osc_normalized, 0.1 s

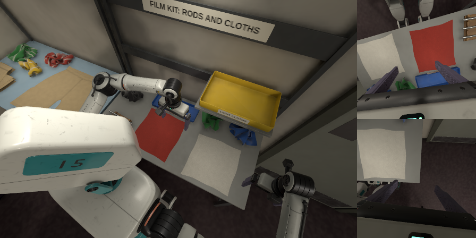R 354 -502 211, 0 0 -100, 0 -100 0, 128. L 441 -12 241, 0 0 -100, 0 100 0, 128. Base. Camera 116 -248 973, 41 27 -87, 53 -84 -1

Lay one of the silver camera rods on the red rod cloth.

[-0.003, -0.003, 0.003, 0.000, 0.000, 0.000, -1.00, 0.000, 0.000, 0.000, 0.000, 0.000, 0.000, -1.00, 0.013, 0.000, 0.049]
